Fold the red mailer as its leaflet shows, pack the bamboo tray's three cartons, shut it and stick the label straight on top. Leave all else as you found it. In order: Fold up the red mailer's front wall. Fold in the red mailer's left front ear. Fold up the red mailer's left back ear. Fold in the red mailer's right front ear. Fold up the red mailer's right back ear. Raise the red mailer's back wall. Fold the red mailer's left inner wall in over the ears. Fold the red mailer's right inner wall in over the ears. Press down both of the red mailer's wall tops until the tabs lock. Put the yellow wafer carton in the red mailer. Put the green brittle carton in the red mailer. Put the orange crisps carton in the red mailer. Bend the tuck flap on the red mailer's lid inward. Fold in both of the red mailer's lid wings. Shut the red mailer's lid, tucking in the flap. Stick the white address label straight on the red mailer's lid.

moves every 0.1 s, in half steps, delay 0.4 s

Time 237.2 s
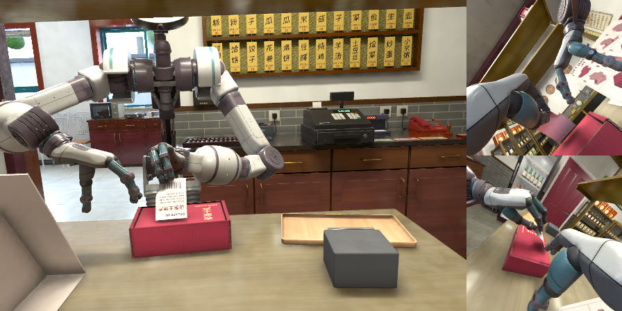C511 R425563448524597496595475482119t521486652i530630654m506630655e306516530 L458554461526541412519587546000t521450653i530433654m506432654e535575597

R504500501 L496530518
R520504502 L498528512
R544510505 L498522508
R567514510e535506477 L501518504
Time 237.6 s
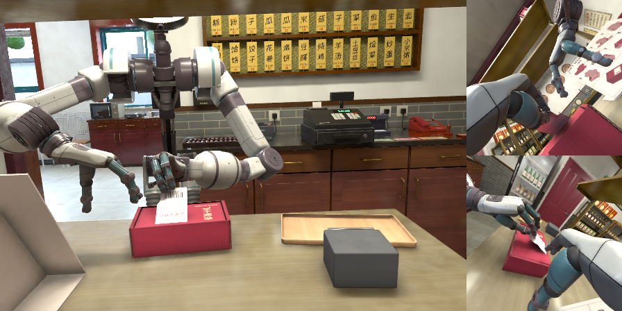C511 R425563448524597496595475482119t521486652i530630654m506630655e306516530 L458560464526541412519587546000t521450653i530433654m506432654e535577600

R583518513e546508473 L502512502
R577520512e546512475
R558522508e537514481 L500502500
R532524504
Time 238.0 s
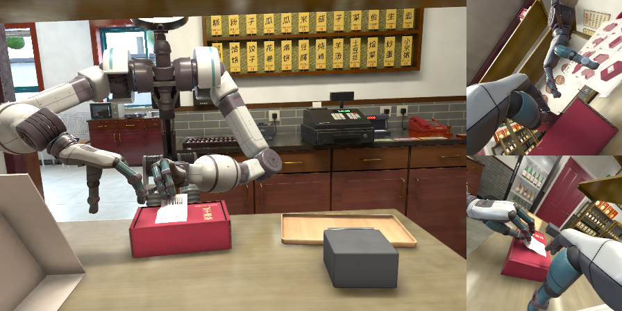C511 R431564449524597496595475482119t521486652i530630654m506630655e308517528 L457566467526541412519587546000t521450653i530433654m506432654e534579604

R512522500
R502522500
R500524502500498500500
R502518500
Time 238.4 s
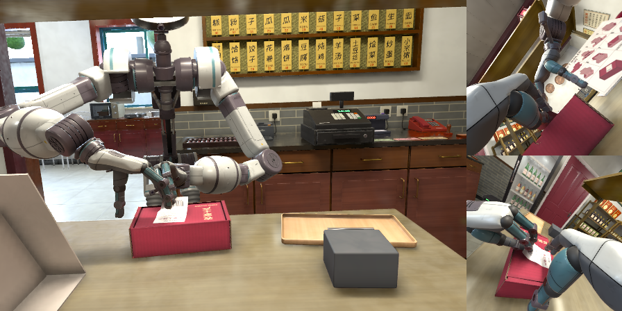C511 R445569451524597496595476482119t521486652i530630654m506630655e317520523 L458567467526541413519587546000t521450653i530433654m506432654e534579605

hold
hold
R498500500
hold
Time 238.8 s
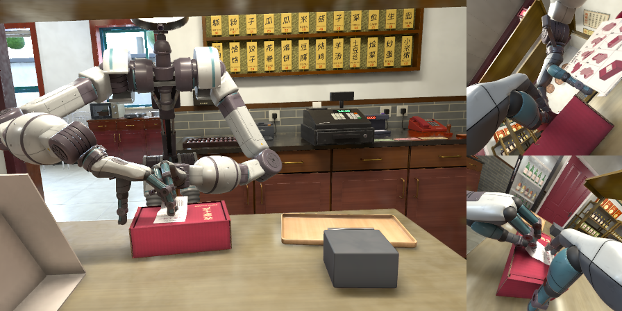C511 R446573451524597496595476483119t521486652i530630654m506630655e319522523 L458567467526541412519587546000t521450653i530433654m506432654e534579605

L498502500500498500500e497498495
L494502501500492500500e485504493
L492500500500488500500e471512492
L487500502500488500500
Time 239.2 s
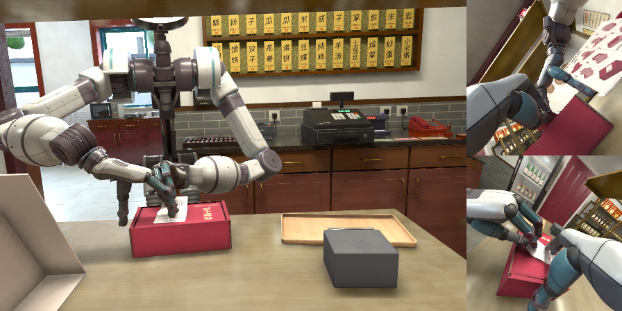C511 R446574451524597496596476483119t521486652i530630654m506630655e319523523 L458567467526541412519587546000t521450653i530433654m506432654e534579605

L490498500500490500500
hold
hold
hold
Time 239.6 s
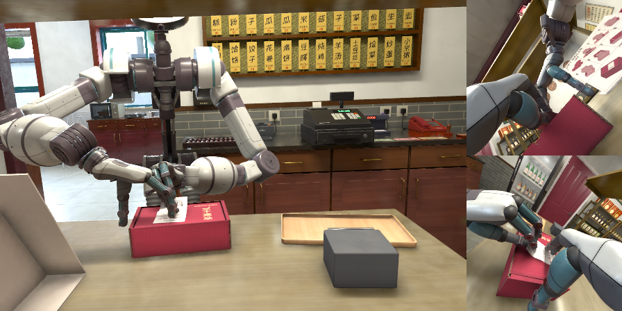C511 R446574451524597496596476483119t521486652i530630654m506630655e319523524 L457567467531541414516587547000t521450653i530433654m506432654e531580604

L500496500
L500492500
L498492500
L496496499
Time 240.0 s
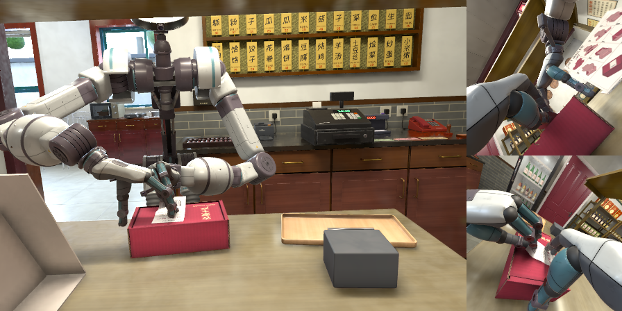C511 R446574451524597496595476483119t521486652i530630654m506630655e319523523 L456567467534541415514587547000t521450653i530433654m506432654e528582603

L492496498
L488498498
hold
hold
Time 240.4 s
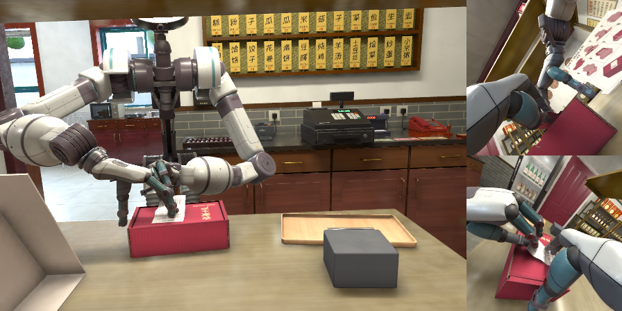C511 R446574451524597496595476483119t521486652i530630654m506630655e319523523 L456566467534541415514587548000t521450653i530434654m506432654e528582603

hold
R472490498500498500500 Lt501497499
R444484495500496500500 Lt501495499i500504499m500501500
R431488490 Lt501494498
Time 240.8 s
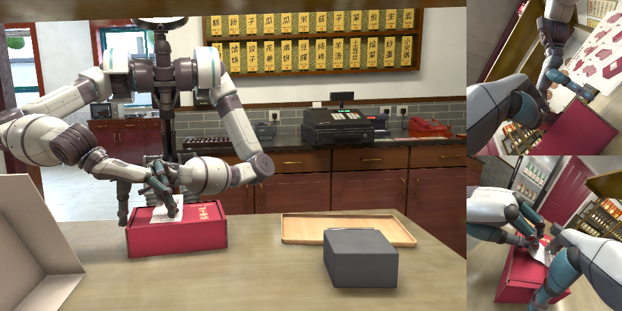C511 R446574451524597496596476483119t521486652i530630654m506630655e319523523 L454565466534541415514587547000t521450653i530434654m506432654e526582602

R438498491e468492518 Lt501493498i500505498m500503499
R451504492e475492513 Lt501491497i500506498
R463506492 Lt502490496i500507497m500503498
R478512496
